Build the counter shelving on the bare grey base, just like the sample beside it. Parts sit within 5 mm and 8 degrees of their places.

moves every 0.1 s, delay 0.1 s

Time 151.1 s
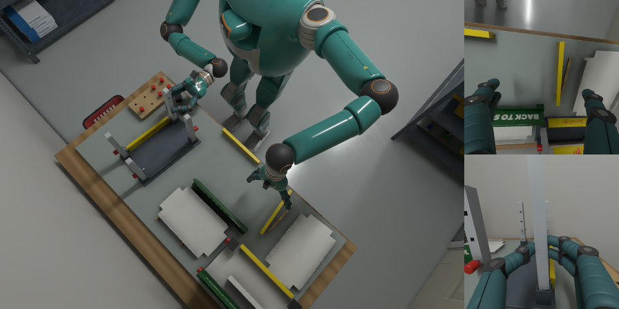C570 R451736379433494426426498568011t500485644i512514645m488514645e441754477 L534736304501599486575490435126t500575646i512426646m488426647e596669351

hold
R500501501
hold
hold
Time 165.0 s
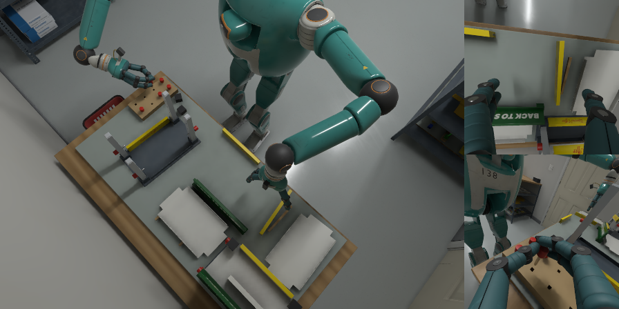C570 R430738410591539482499459409003t500489644i512504643m488514647e411676476 L534736304501599486575489435126t500575646i512426646m488426647e596669351

R526479489496481531500t500505498e517451491
R529484488496481531500t500504498i500501500m500492497e524450487
R530486487496481532500t500503499i500502501m500493498
R531494488497482532500t500503499
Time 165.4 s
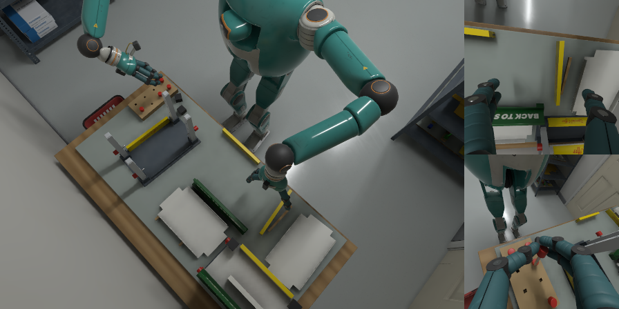C570 R441731405566575502542465416004t500488644i512505644m488514647e420655470 L534736304501599485575490435126t500575646i512426646m488426647e596669351

R532497487496482531500t500503499i500502501
R531504486496482531500t500503499
R530508486496481531500t500502499i500502500m500495498
R529512486496481531500
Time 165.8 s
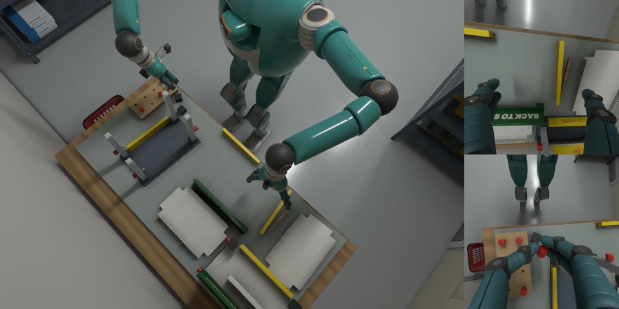C570 R453732400522597509575489434005t500488645i512507645m488514647e441639459 L534736304501599486575490435126t500575646i512426646m488426647e596669351

R526515486496482530500
R520515486497484527500t500504499m500494498e558493474
R514514487497487524500t500505498i500498500m500493497e549501478
R506511488498490517500t500506498m500492497
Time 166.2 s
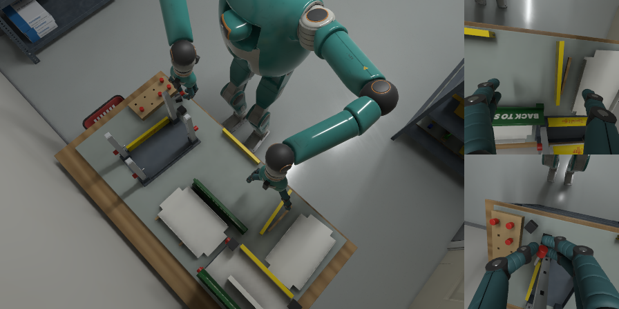C570 R462738394477597505587523455006t500487645i512508645m488513647e466635448 L534736304501599486575490435126t500575646i512426646m488426647e596669351

R500507490498494511500
R498504494499497505500
Rt500504499m500493498
Ri500501500m500494498
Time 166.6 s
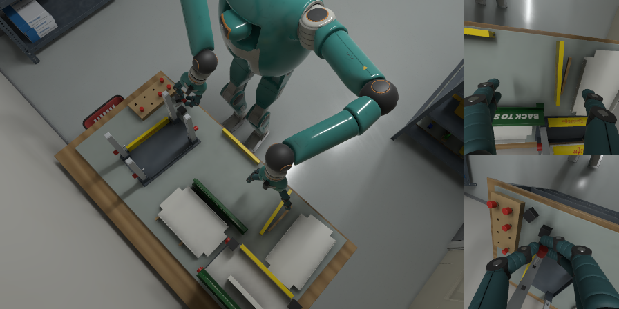C570 R462740390463593500586534462005t500488645i512506645m488513647e473637445 L534736304501599486575490435126t500575646i512426646m488426647e596669351

Rt500503499
Rt500502499i500502500m500495498
Ri500502501
Rt500501500
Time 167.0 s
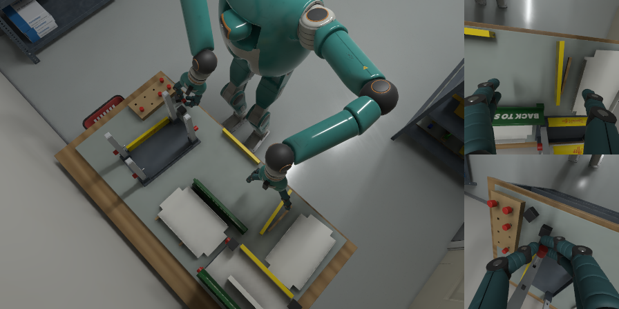C570 R462740390463593501586534462006t500487645i512507645m488513647e472637445 L534736304501599486575490435126t500575646i512426646m488426647e596669351

Rt500503499
hold
Ri500499500
hold
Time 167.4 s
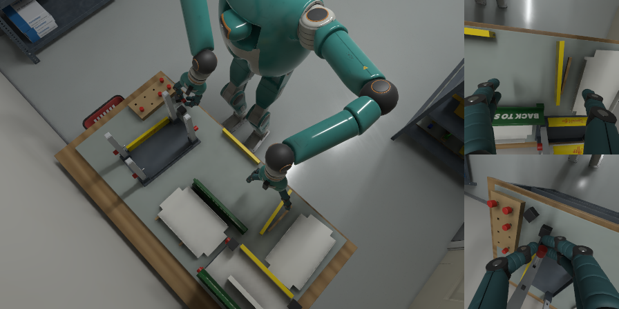C570 R462740390463593501586534462007t500487645i512509646m488513647e472637445 L534736304501599486575490435126t500575646i512426646m488426647e596669351

R499500499
R498501498
R498502497501501499500t500503499i500501500m500496499
R498502497
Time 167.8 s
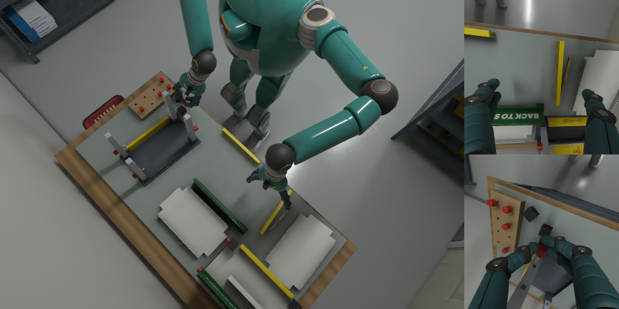C570 R462741389464593501586534462007t500487645i512508646m488513647e472638444 L534736304501599486575490435126t500575646i512426646m488426647e596669351

R497501497
R496500497t500502499
R496500496
R496500496
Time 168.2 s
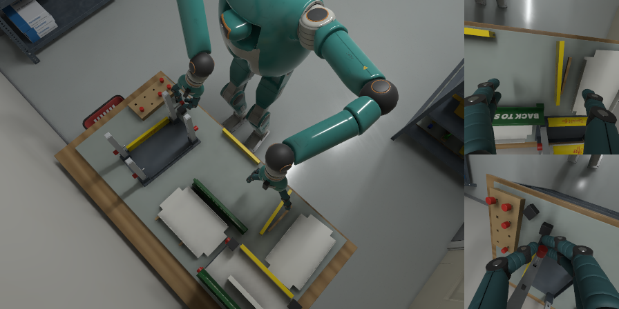C570 R460741388464593502586534461007t500487645i512509646m488513647e470639443 L534736304501599486575490435126t500575646i512426646m488426647e596669351

R496500497t500503499
R496500497t500504499i500499500
R496500496
R496500496m500495498
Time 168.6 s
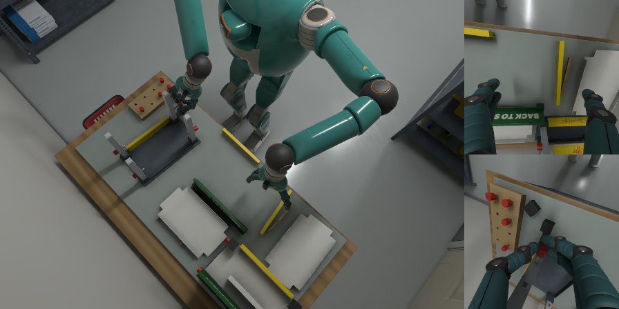C570 R458741386464593502586534461007t500487645i512508646m488514647e469640443 L534736304501599486575490435126t500575646i512426646m488426647e596669351

R496500496t500503499
R496500496t500502499i500501500m500496498
R496500497t500501499m500497499
R496500497i500502500
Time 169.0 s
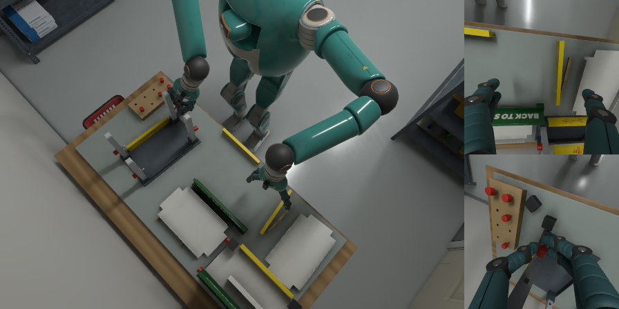C570 R457741385464593502586534461007t500487645i512508646m488513647e468641442 L534736304501599486575490435126t500575646i512426646m488426647e596669351

R496500497t500502499i500501500m500496499
R496500496t500505498i500498499m500494498
R496500496t500507498i500497499m500493498
R497500497i500497499
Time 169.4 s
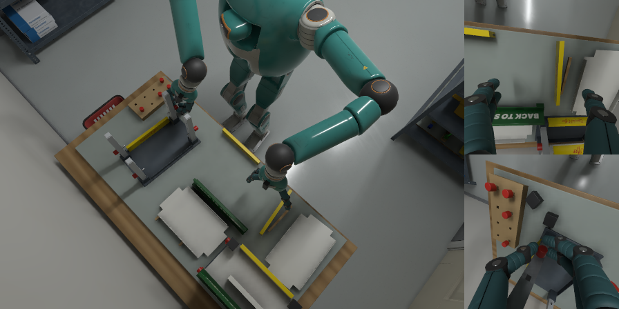C570 R455741383464593502586534461006t500488645i512508645m488513647e467642442 L534736304501599486575490435126t500575646i512426646m488426647e596669351

R498500498m500492497
Rt500504499m500493498
Rt500502499i500501500m500494498
Ri500502501m500495498
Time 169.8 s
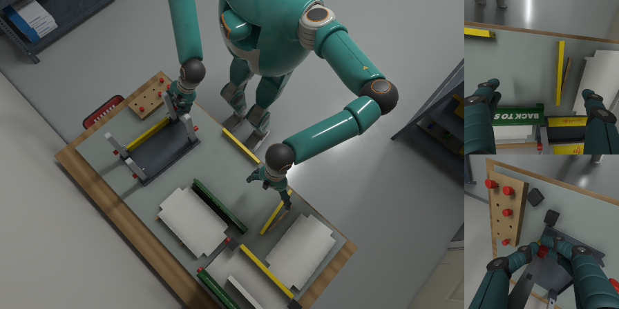C570 R454741383464593502586534461005t500488645i512507645m488514647e467643442 L534736304501599486575490435126t500575646i512426646m488426647e596669351

Rt500501499m500496498
Rt500501500i500502501m500496499
hold
Rt500504499i500500499m500495499
